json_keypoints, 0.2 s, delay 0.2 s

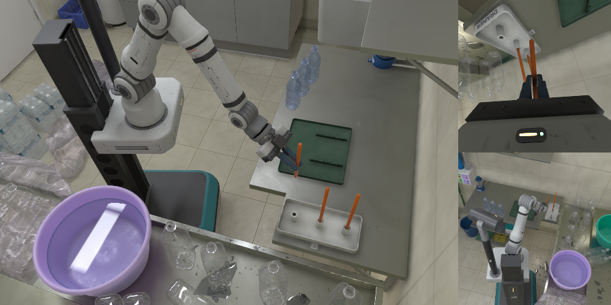R 609 -293 961, 71 -39 -58, 58 80 17, 9. Camera 526 -988 1892, -10 62 -78, 99 7 -8
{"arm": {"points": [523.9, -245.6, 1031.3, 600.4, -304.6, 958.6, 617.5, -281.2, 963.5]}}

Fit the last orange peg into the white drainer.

{"arm": {"points": [517.4, -309.9, 974.7, 598.7, -377.1, 916.5, 610.1, -360.2, 916.5]}}
